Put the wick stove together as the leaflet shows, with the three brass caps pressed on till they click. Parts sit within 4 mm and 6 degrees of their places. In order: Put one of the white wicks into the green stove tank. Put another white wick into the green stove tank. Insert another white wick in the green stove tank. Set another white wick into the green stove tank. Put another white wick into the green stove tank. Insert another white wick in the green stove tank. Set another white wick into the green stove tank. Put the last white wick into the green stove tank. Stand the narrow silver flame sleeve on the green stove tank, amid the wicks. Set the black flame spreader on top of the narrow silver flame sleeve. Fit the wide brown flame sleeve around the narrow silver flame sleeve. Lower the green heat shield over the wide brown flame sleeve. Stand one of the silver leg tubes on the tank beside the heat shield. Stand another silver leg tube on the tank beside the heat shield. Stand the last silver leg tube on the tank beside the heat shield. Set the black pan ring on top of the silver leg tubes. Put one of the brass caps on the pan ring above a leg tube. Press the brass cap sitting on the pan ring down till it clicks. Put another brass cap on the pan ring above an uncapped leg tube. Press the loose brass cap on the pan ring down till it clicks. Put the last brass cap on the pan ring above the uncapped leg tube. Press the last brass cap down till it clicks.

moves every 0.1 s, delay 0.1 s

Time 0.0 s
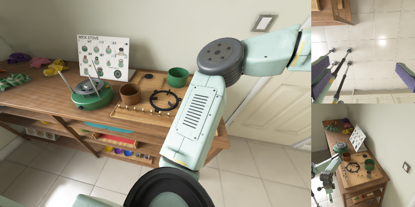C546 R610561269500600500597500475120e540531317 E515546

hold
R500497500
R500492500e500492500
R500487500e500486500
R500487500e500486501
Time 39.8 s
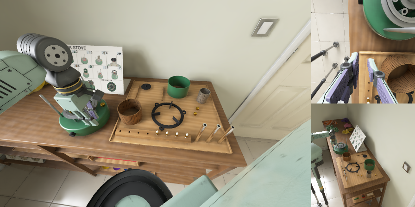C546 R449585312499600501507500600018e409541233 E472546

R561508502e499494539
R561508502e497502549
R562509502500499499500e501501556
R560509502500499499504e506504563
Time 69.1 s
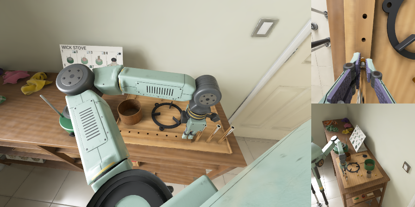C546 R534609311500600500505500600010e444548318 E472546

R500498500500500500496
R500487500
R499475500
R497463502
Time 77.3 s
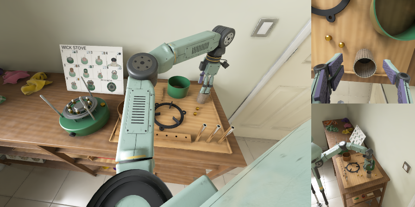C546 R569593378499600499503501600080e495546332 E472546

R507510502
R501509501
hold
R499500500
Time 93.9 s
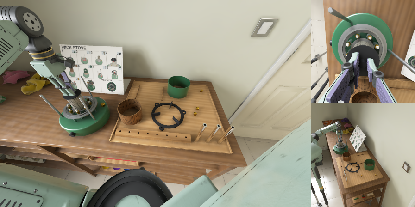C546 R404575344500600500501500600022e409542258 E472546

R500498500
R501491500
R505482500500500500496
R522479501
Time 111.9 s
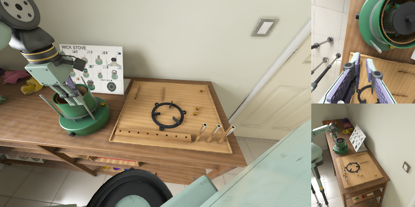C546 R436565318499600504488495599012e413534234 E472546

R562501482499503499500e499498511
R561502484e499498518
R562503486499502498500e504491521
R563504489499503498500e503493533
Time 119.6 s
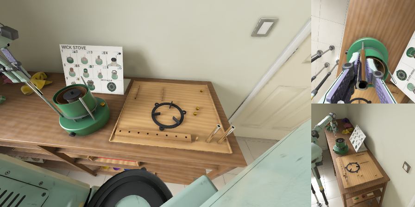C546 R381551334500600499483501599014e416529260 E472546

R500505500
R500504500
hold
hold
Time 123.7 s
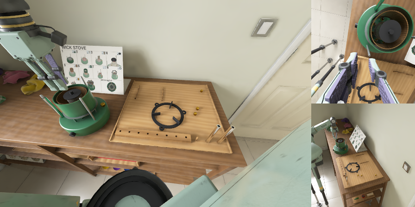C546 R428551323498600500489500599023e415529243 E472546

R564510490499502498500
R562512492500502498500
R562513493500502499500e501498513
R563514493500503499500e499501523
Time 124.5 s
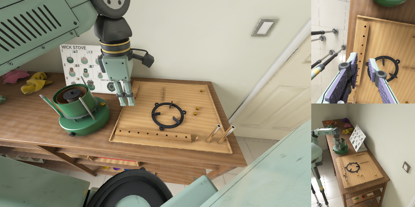C546 R483562316499600500496500600023e417528262 E472546

R563514493500502499500e516507562
R564514493500503499500e524507564
R564514493e532508566
R563513493499502498500e539511566
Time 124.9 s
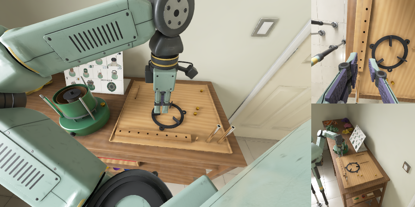C546 R510567314499600500499500600023e427530290 E472546

R563514493500502498500e547511563
R562514493500502499500e553507553
R563513493500502499505e558507547
R564513493500502499500e563512544
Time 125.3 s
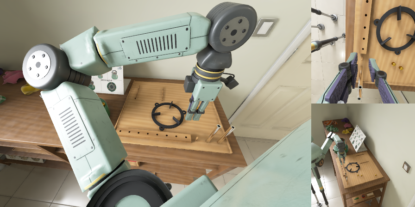C546 R537573311499600500502500600024e450533314 E472546

R560513493500502499500e559507532
R547512494500502499500e547505520
R533509496e535513517
R518510499500501498500e519516513
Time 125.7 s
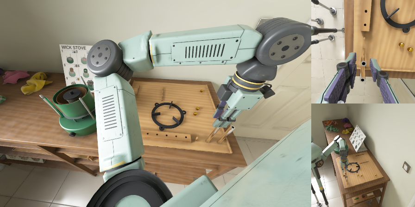C546 R559578308499600500505500600028e472536325 E472546

R507512500
hold
R500502500
hold
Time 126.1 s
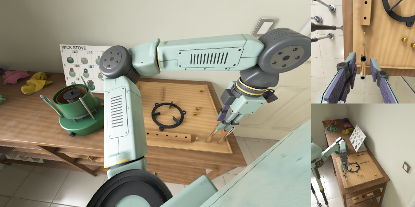C546 R560581308500600500505500600028e473539327 E472546

hold
R500513501
R500526501
R500536501
R500538501
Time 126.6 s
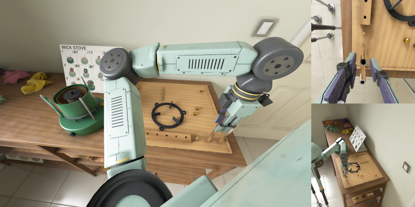C546 R560588309500600500505500600028e473543328 E472546

R500531500
R500520500500500500480
R500510500
hold
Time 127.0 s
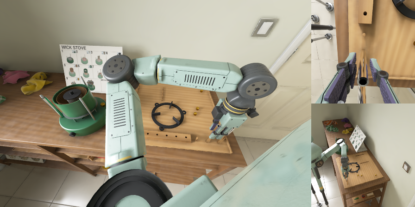C546 R560600309500600500505500600024e472547330 E472546

hold
hold
hold
R500498500
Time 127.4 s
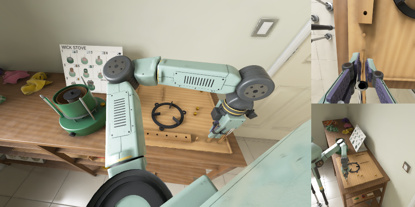C546 R560601309500600500505500600014e472547330 E472546

R500488500
R500475500
R500463500
R500455500e503484494
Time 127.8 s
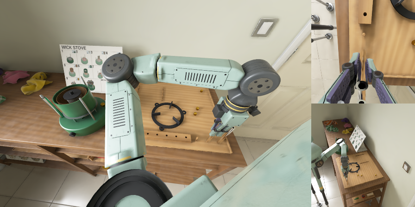C546 R560591309500600500505500600014e472543328 E472546

R497452501
R493452502500499500500
R483456506500495500500
R471460511500490501500
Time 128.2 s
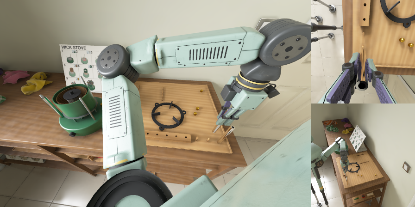C546 R556570310501600500502500600014e470535324 E472546

R458471517500485501500
R449480521500482500500
R444484523500480500500
R443486522500480501500e456506479
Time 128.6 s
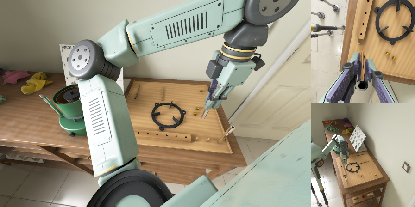C546 R538560317501600500480500598014e452534315 E472546

R444487522500481501500
R443488523500481501500
R443488523500480501500e464496466
R443487523500480501500e467488458
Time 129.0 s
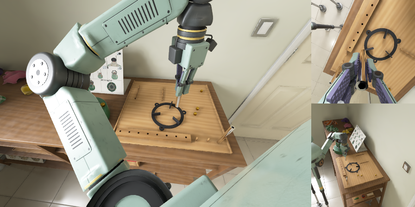C546 R510554328501600500450501586014e435536303 E472546

R443487523500480501500e473486457
R443489523501481501500e479487460
R442491523501481501500e483489464
R442493523500480501500e488490469
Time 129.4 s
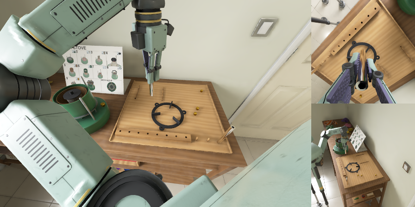C546 R488549336501600500429500571014e424530286 E472546

R443496523500481501500e492493476
R443498524501481501500e494495481
R442499524501481501500e496496486
R442500523500481501500e498497491
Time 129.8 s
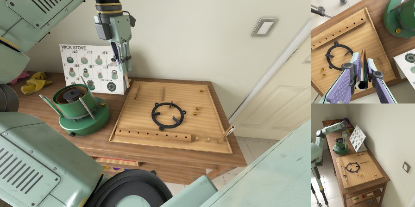C546 R460546347501600500410501544014e422528278 E472546

R440501524500480501500e500498496
R441501524501481501500e502498501
R442501524501481501500e504498506
R442501524501481501500e507498512
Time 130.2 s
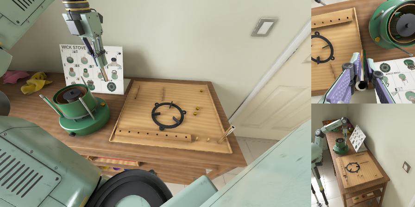C546 R437546356501600500402501520014e422527278 E472546

R443501524501482502500e509499517
R444501523501484502500e512499522
R454501519501486502500e514500522
R465502514501488502500e512502519
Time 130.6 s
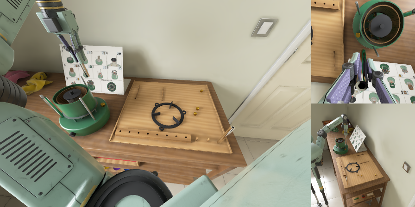C546 R413547365501600500400501494014e428528287 E472546

R481504509501492502500e507502512
R493506505500496501500e502502506
R499505502
R500502501
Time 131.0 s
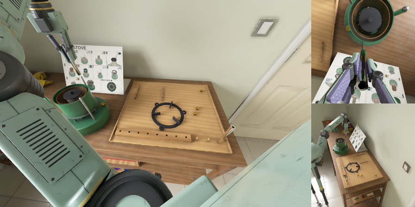C546 R406548368500600500401500484014e429528290 E472546

R500500500500499500500
hold
hold
hold
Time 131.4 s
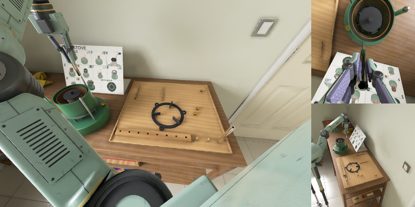C546 R406548368500600500401500483014e429528290 E472546

R500502501499500499500
R499503501
R499505500500500499500
R500505499
R500505499
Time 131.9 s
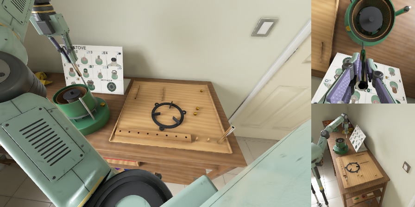C546 R406550368501600500401501483014e428529290 E472546

R500505500
R500506501
R500505500
R500503500
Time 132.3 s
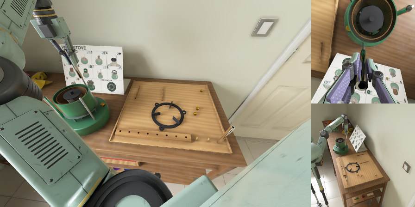C546 R406553368501600500401501483014e427530289 E472546

hold
hold
R500509500
R500520500
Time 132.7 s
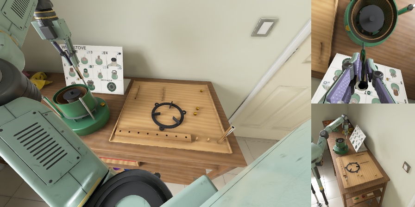C546 R406554368501600500401501483014e426531289 E472546

R500528500
R500532500
R500533500e488510490
R500534500
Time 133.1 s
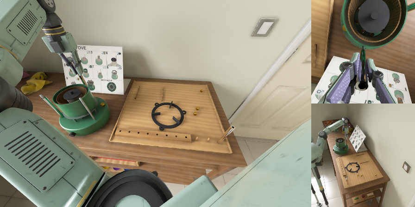C546 R406568368501600500401501483014e420536284 E472546

R500534500
R500533500
R500527500
R500521500
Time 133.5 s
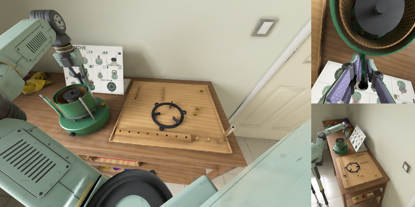C546 R406582368501600500401501483014e416541281 E472546

R500516500
R500510500
R500505500
hold
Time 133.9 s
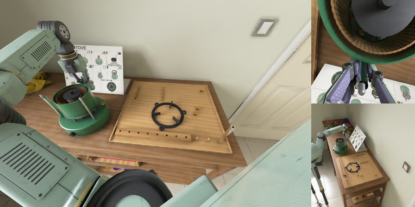C546 R406587368501600500401501483014e414543280 E472546

hold
hold
R500500500500501500510
R500500500500501500509
hold
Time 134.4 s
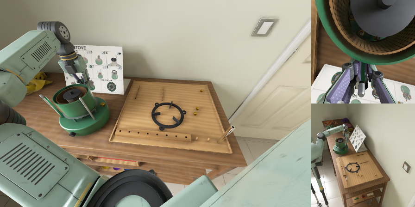C546 R406587368501600500401501484021e414543280 E472546

hold
hold
hold
R500493500
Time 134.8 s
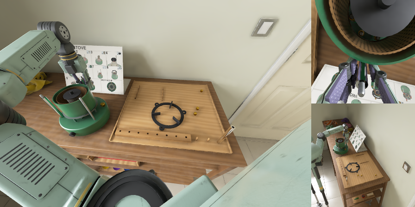C546 R406587368501600500401501484023e414543280 E472546

R500481500
R501468500
R501458499
R501453499
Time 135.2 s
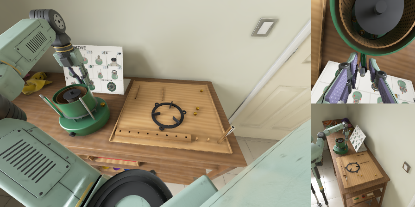C546 R406571368501600500401501484023e418538282 E472546

R502452499
R510453495499502500500
R521458489499505500500
R534469483500510501500
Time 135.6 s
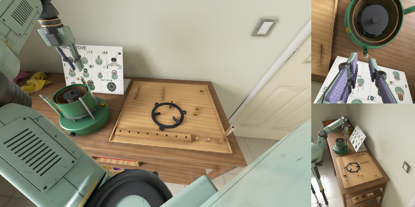C546 R411554366502600499401502488023e425529285 E472546

R546484476500516500500
R553495473500518500500
R557500472500519500500
R557503473499518499500e491504486
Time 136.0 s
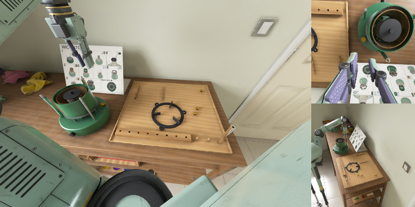C546 R436549353500600500401500517023e422524273 E472546

R557506475499518499500e490511495
R557508476499518499500e493509499
R557510477499518499500e498504502
R560511478499519499500
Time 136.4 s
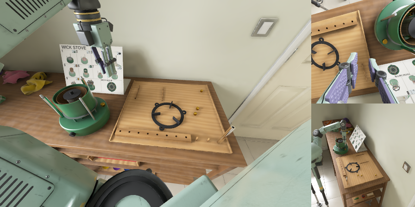C546 R462553343499600500410500543023e420527271 E472546

R560513480499518499500
R559514480500518498500
R560514480500518498500e506506524
R559514480499518499500e509511535
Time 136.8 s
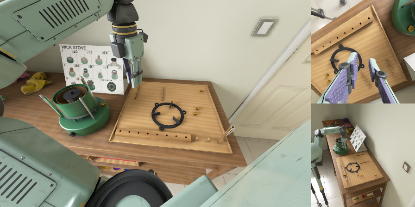C546 R487559335499600500425500566023e422528278 E472546

R559514481499518499500e514507535
R560514481500518499500e520504536
R560513480500518499500e525508543
R559513481500518499500e530506542
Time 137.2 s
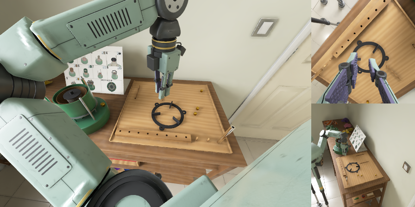C546 R514564326499600500446500584023e431530295 E472546

R560514480499519499500e537506543
R558514480499518499500e542508543
R558513481500517499500e546506539
R559514481500518499500e554512540
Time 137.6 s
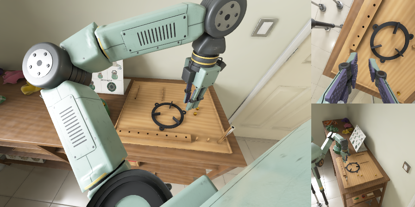C546 R539570318499600500471500596023e450532313 E472546

R560514480500518499500e558512534
R558513481500516499505e557504523
R557512481500514499500
R549511484500513499500
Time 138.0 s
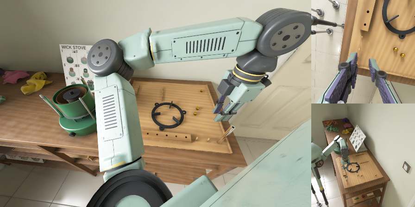C546 R565576309499600500494500600028e475534325 E472546

R536510489500512499500
R522509494500509498500
R509510498
R501509500500501499500
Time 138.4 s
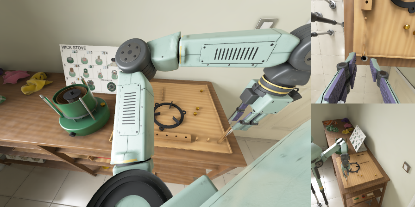C546 R573580307500600500505500600028e486535327 E472546

hold
hold
hold
R501512502
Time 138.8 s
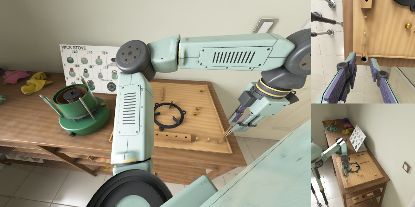C546 R572581307500600500505500600028e486536327 E472546

R501525503
R501535502
R501539501
R500532500
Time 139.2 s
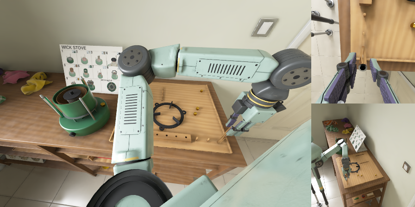C546 R573597308500600500505500600028e486541329 E472546

R499520500500500500480
R499509500
hold
hold
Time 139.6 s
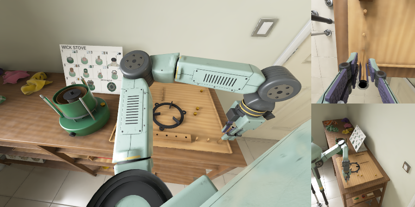C546 R573600308500600500505500600015e485543330 E472546

hold
hold
R501498500
R501488500
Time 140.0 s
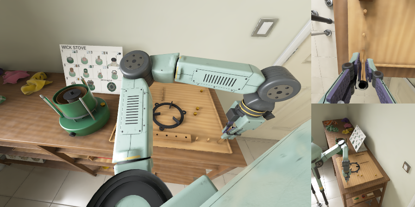C546 R573600308500600500505500600014e485543330 E472546

R500475500
R499463500
R499455500
R497452500
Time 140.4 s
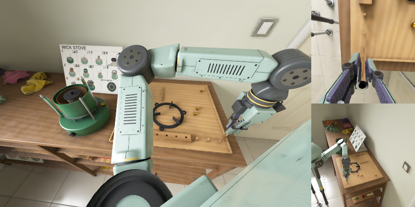C546 R573585308500600500505500600014e485537327 E472546

R493454501
R483457503500501500500
R471461505e479493493
R457470507500502501500e467500495
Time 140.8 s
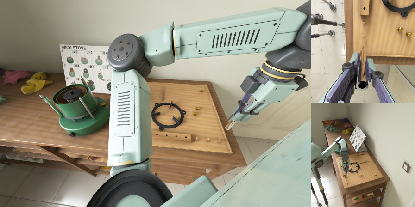C546 R565566309501600500506500600014e480531324 E472546

R446478509500503501500e456506494
R442483510500503501500e452510492
R441485510500502501500e454513491
R440486510500502501500e449505481
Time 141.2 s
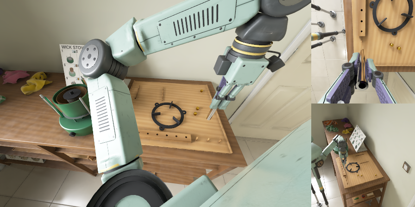C546 R537556313501600500511500599014e459535320 E472546

R440487509500503501500e448500472
R440486509e448495462
R441487510499502501500e450490453
R440488510500503501500e453488445
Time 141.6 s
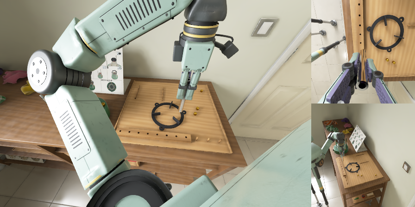C546 R511550317501600500514500599014e436534304 E472546

R440490509500503501500e459488441
R440492509500502501500e467490442
R439494510500502501500e473493444
R439497510500503501500e479495447
